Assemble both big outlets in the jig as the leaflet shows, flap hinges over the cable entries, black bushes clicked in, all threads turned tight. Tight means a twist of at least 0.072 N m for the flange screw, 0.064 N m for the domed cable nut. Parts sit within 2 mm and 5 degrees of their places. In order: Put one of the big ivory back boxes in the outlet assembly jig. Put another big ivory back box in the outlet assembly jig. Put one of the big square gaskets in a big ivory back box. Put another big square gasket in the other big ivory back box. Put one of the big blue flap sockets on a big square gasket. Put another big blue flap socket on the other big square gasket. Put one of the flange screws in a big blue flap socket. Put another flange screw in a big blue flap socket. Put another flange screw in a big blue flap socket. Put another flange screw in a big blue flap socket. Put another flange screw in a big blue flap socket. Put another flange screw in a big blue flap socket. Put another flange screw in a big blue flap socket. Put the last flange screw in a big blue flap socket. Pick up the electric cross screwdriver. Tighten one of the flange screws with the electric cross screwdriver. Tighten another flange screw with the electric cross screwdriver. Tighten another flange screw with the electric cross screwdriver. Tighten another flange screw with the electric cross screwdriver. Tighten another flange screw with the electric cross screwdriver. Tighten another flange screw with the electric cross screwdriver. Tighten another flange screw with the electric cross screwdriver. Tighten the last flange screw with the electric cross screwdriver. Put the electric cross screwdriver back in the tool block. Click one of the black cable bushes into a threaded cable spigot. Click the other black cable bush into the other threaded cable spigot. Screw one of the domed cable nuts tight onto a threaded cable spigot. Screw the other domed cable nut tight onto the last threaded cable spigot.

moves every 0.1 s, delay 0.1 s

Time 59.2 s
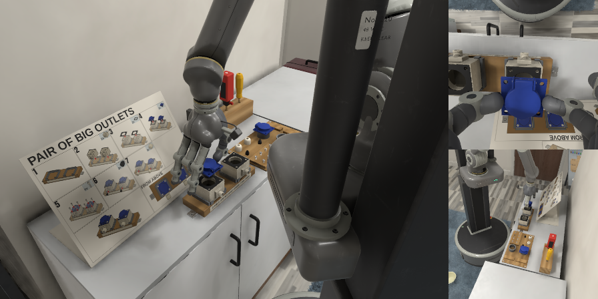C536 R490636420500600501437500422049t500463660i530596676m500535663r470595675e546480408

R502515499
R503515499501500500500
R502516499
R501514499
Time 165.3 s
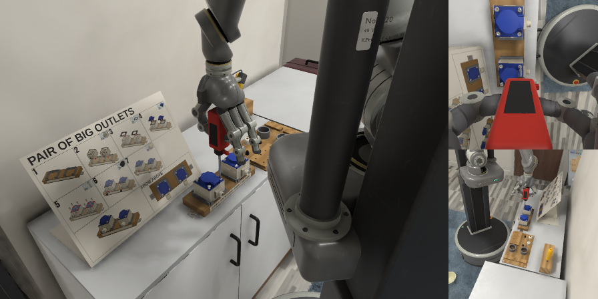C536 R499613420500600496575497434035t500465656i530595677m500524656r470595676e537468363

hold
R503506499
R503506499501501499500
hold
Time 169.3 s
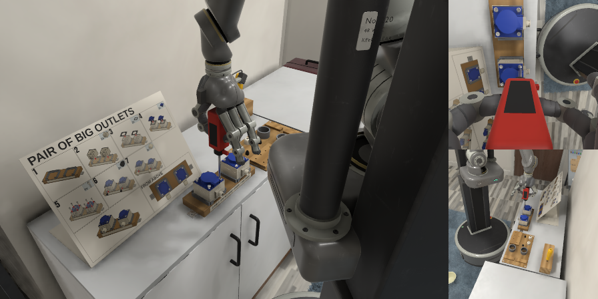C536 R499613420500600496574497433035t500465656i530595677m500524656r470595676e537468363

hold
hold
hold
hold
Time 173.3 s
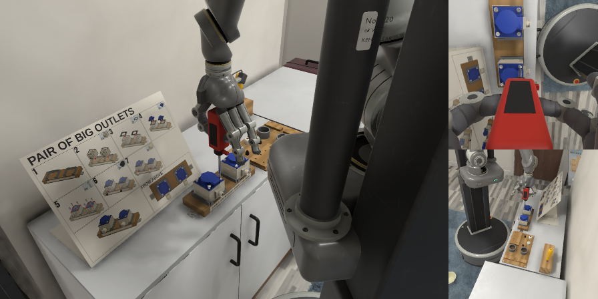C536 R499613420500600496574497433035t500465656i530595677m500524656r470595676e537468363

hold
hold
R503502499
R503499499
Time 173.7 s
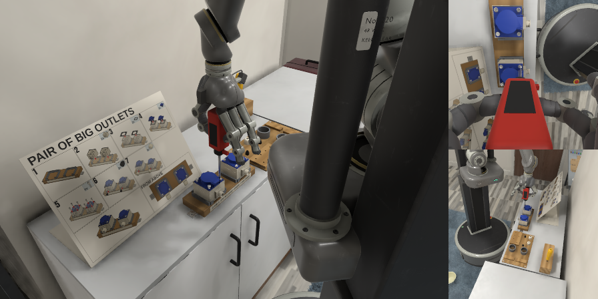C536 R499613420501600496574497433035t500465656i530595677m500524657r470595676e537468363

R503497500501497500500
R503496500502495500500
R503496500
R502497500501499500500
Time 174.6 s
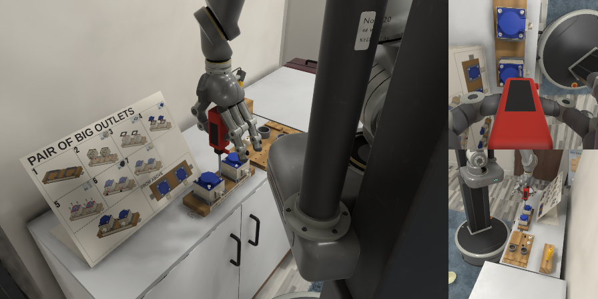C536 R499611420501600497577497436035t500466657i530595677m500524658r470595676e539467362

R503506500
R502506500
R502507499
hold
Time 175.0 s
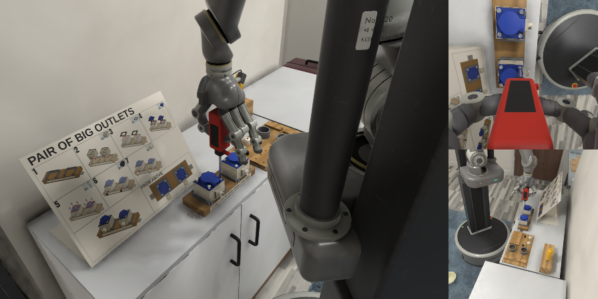C536 R499613420501600497577498436035t500466656i530595677m500524657r470595676e537467363

hold
hold
R503506500
hold
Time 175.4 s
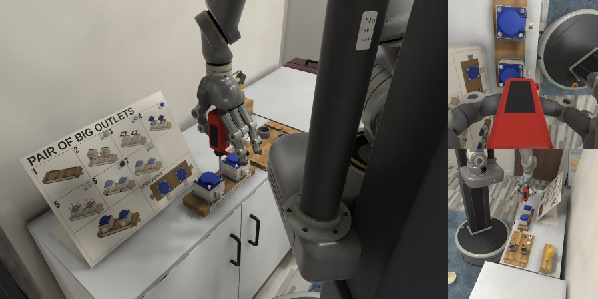C536 R499613420501600497577498437035t500466656i530595677m500524657r470595676e537468363

hold
R501500497500500500500
hold
hold
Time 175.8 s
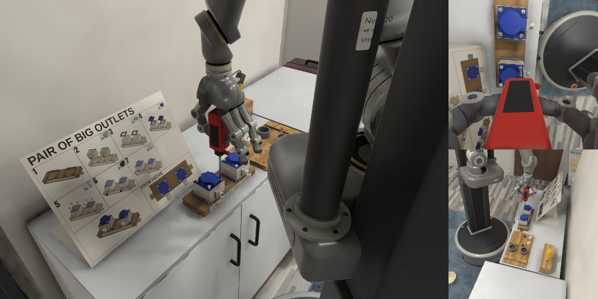C536 R499613420501600497579498438035t500465657i530595677m500524658r470595676e538467363

hold
hold
R502500499500492500500
R502499500500483500500
R502493499500488500500
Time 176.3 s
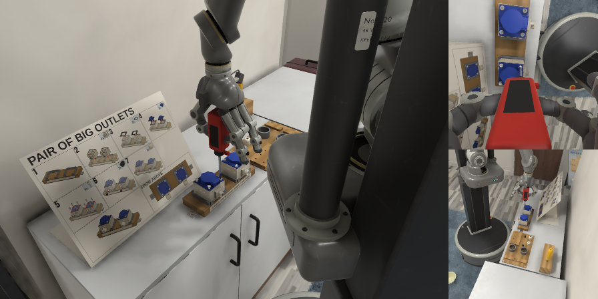C536 R499613420501600497582497443035t500465657i530595677m500524658r470595676e538467363

R500488497500498500500
R493488489501508500500
R487492481501514500500
R485498480500514500500
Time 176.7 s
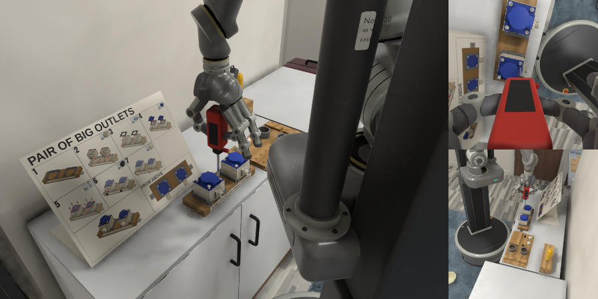C536 R497610418501600497586497448035t500466657i530595677m500524658r470595676e541466362

R488502484500512500500
R495502492500507500500
hold
hold
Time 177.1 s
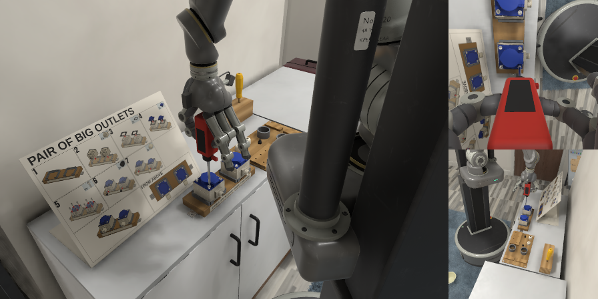C536 R491610411501600496575496434035t500466657i530595677m500524658r470595676e539467358

hold
R502498499
R502500499
R502502499
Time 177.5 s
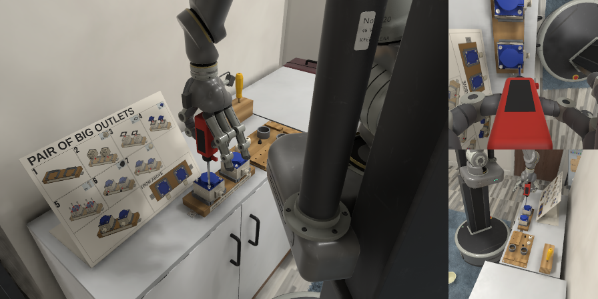C536 R492611411501600496575496434035t500466657i530595677m500524658r470595676e539467358

R502504499
R502505499
R502506499
R502507499
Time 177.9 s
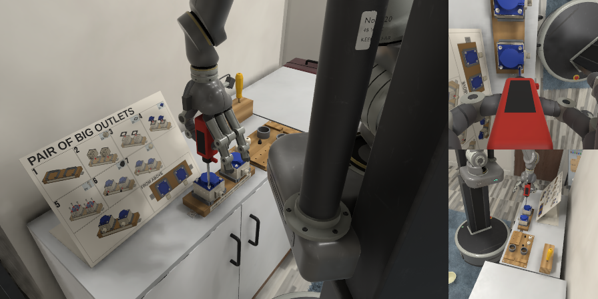C536 R491612411501600496575497434035t500466656i530595677m500524658r470595676e538467359

hold
hold
hold
hold
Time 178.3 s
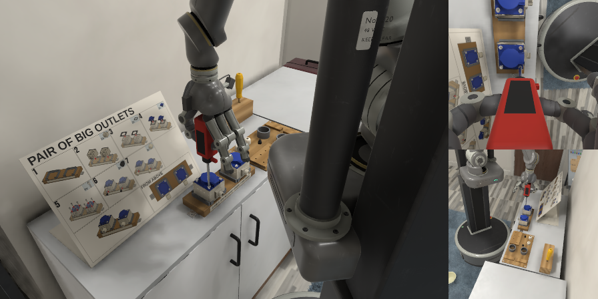C536 R491612411500600496575497434035t500466656i530595677m500524657r470595676e537467359

hold
hold
hold
hold
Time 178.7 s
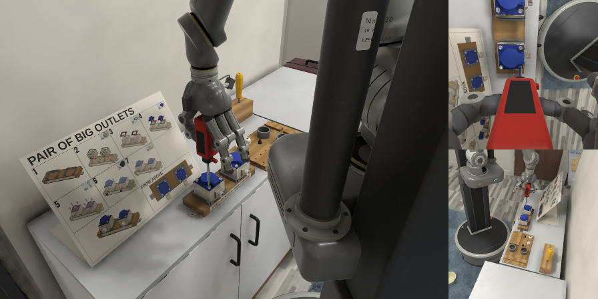C536 R491612411500600496576497435035t500466656i530595677m500524657r470595676e537467359

hold
hold
R503506498
hold
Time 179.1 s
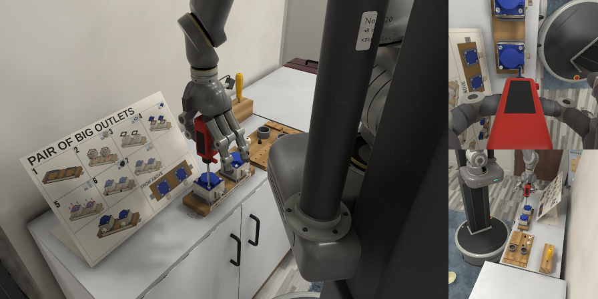C536 R491613411500600496576497435035t500466656i530595677m500524657r470595676e537468359

R503506499501501499500
hold
hold
hold
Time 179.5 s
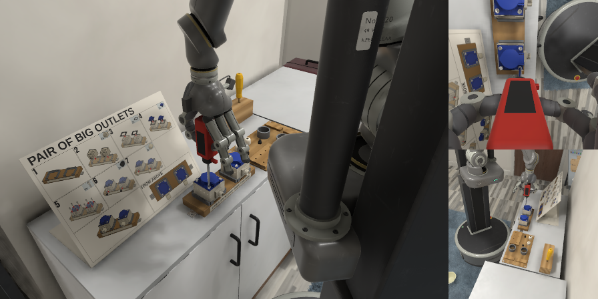C536 R491613411501600496575497434035t500466656i530595677m500524657r470595676e537468358

R502506499
hold
hold
R503506499
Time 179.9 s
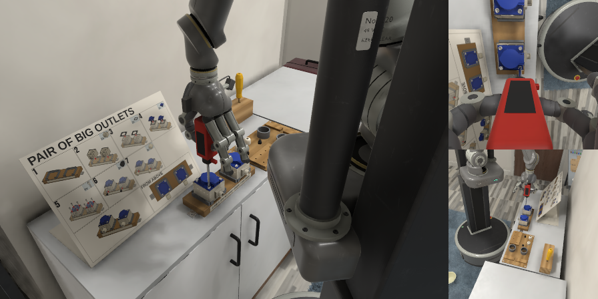C536 R491613411501600496575497434035t500466656i530595677m500524657r470595676e536468358

hold
hold
hold
R502506498
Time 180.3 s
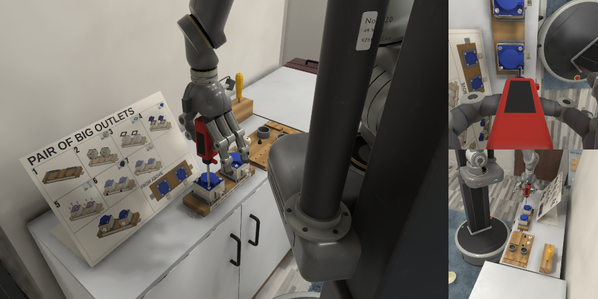C536 R491613411501600496575497434035t500466656i530595677m500524657r470595676e536468358

hold
R503506499
hold
R503506499500501500500
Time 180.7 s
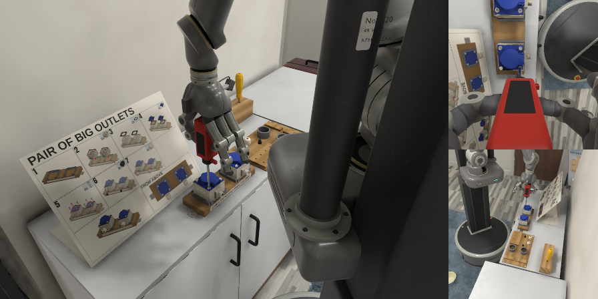C536 R491613411501600496575497434035t500466656i530595677m500524657r470595676e536468358

hold
R501500498500500500500
hold
hold
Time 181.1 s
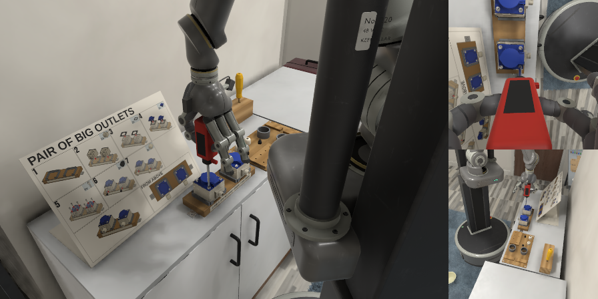C536 R491613411500600496576497435035t500466657i530595677m500524658r470595676e537468359

hold
hold
R502500499500491500500
R503498500500483500500
R502491501500488500500
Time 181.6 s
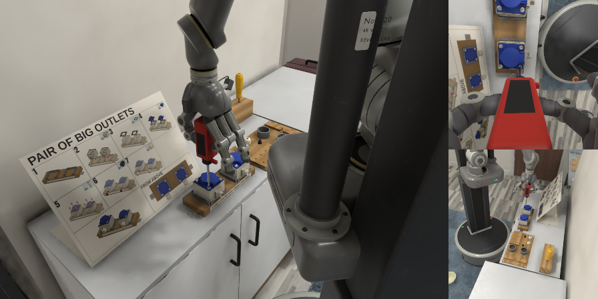C536 R491613411501600496580497440035t500466657i530595677m500524658r470595676e537467359

R499484502501497500500
R490483509501507500500
R482488516500513500500
R482500517500512500500
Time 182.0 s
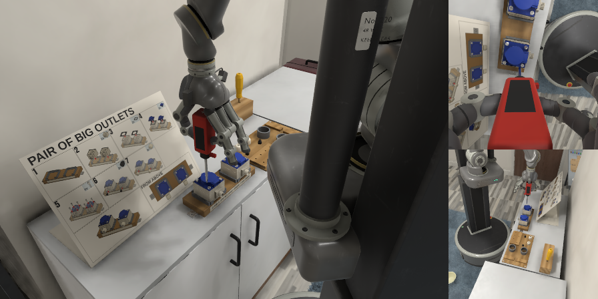C536 R489608413501600496584497446035t500466657i530595677m500524658r470595676e540466359

R488510513501509500500
R496508505
hold
R502498499
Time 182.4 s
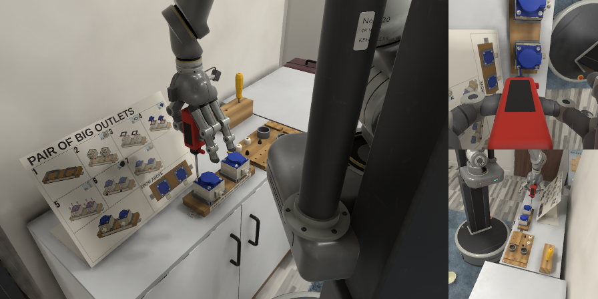C536 R483611419501600496576496435035t500466657i530595677m500524658r470595676e531471360

hold
hold
R501501499
R500504498
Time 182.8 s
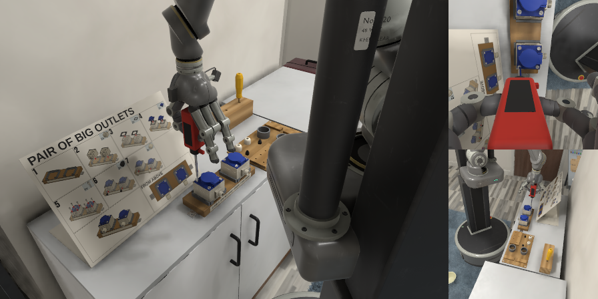C536 R483611419501600496576497435035t500466657i530595677m500524658r470595676e531471360

R500506498
R502506499
R503507500500501500500
hold
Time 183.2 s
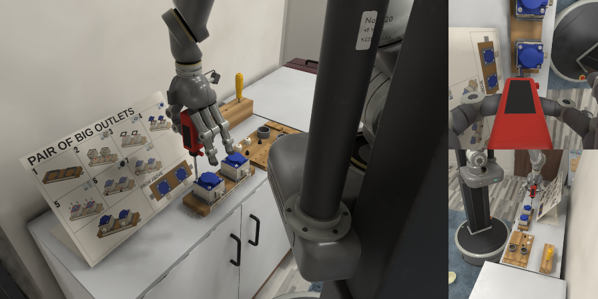C536 R482612418500600496576497435035t500466656i530595677m500524658r470595676e529471361

R502507499
hold
R503507499
hold
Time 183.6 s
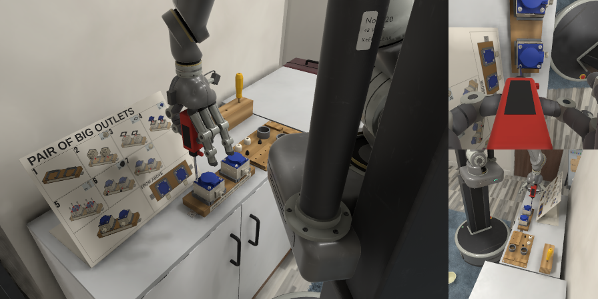C536 R482612418500600496575497434035t500466656i530595677m500524657r470595676e529471361

hold
R503507499
hold
hold
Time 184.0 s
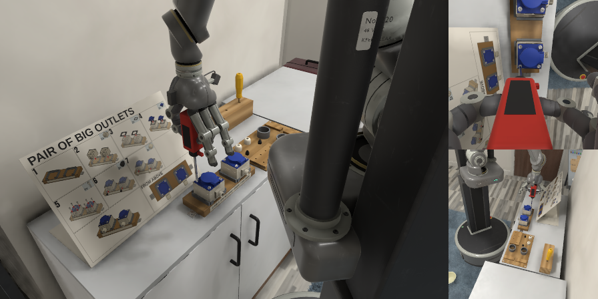C536 R482612418500600496575497434035t500466656i530595677m500524657r470595676e529471361

R503507500
hold
R503507499
hold
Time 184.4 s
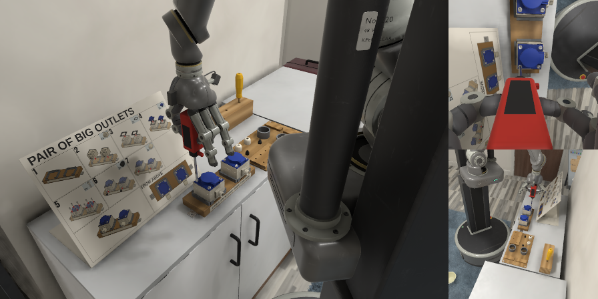C536 R482613418500600496575497434035t500466656i530595677m500524657r470595676e529472361

hold
R503507499
hold
hold
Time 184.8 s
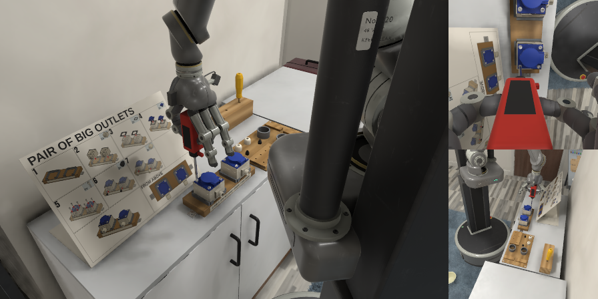C536 R482613418500600496575497434035t500466656i530595677m500524657r470595676e529472361

R503507499
R503507499500501499500
hold
hold
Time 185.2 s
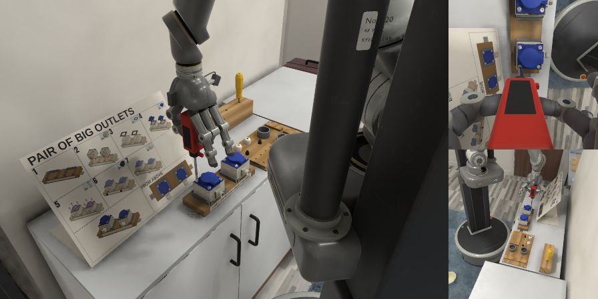C536 R482613418500600496575497434035t500466656i530595677m500524657r470595676e529472361

R503507499
hold
hold
R503507499
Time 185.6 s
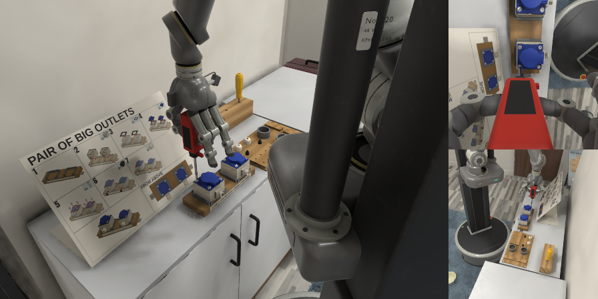C536 R482613418500600496575497434035t500466656i530595677m500524657r470595676e528472361

hold
R503507499
hold
hold
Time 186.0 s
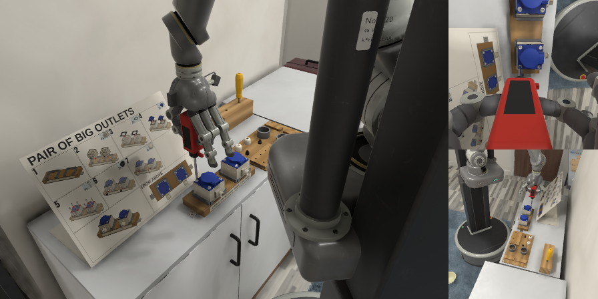C536 R482613418500600496575497434035t500465656i530595677m500524657r470595676e528472361

hold
R501500498500500500500
hold
hold
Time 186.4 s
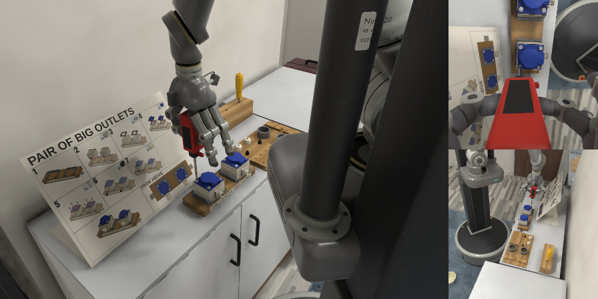C536 R482613418500600495577497436036t500465657i530595677m500524658r470595676e529472361

hold
hold
R503500499500492500500
R503497500500483500500
R504490504500487500500
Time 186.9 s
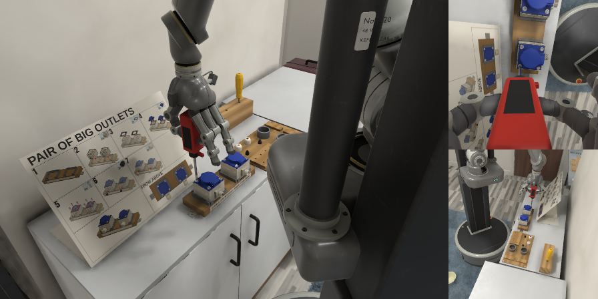C536 R482613418501600495583497444035t500465657i530595677m500524658r470595676e529472362

R505482511
R508480529500501500500
R512483548501503500500
R515488560501504500500
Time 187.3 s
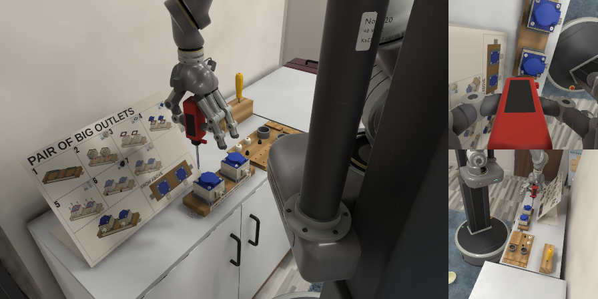C536 R484606428501600495586496450035t500466657i530595677m500524658r470595676e532470364

R516491563500504501500
R516494563500504501500
R516497564501504500500
R516498564501504500500
